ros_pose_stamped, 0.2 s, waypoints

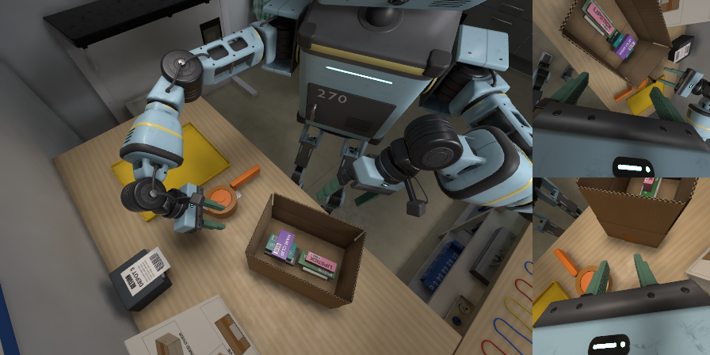R 565 -220 173, -32 56 -77, 88 48 -1, 44. L 453 57 296, 23 -41 -88, 43 -77 47, 108. Base. Camera 743 -11 782, -48 -20 -85, -39 92 0
right_pose: {position: {x: 0.5654, y: -0.2196, z: 0.1728}, orientation: {x: -0.479, y: -0.809, z: -0.170, w: 0.296}}
right_gripper: {position: 0.0442}
left_pose: {position: {x: 0.4531, y: 0.0571, z: 0.2959}, orientation: {x: 0.939, y: 0.244, z: 0.060, w: 0.233}}
left_gripper: {position: 0.1082}
base: {forward: 0.0000, left: 0.0000, turn_left: 0.000}

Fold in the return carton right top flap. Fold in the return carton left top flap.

right_pose: {position: {x: 0.5655, y: -0.2190, z: 0.1729}, orientation: {x: -0.479, y: -0.809, z: -0.170, w: 0.296}}
left_pose: {position: {x: 0.4532, y: 0.0578, z: 0.2959}, orientation: {x: 0.939, y: 0.244, z: 0.060, w: 0.234}}
base: {forward: 0.0037, left: 0.0174, turn_left: -0.026}
